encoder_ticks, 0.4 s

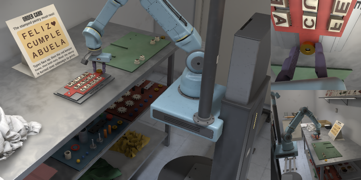R joints -22 36 -6 108 -3 42 71, 525 154 888, 0 2 -100, 94 33 1, 35. Torso joints 502. Base. Camera -457 1304 1739, 46 -70 -55, -84 -54 -1
1792,2456,1977,3282,2019,2521,2854,35,502,0,0,2048

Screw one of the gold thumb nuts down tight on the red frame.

1887,2453,2131,3289,1862,2527,2415,35,502,0,0,2048
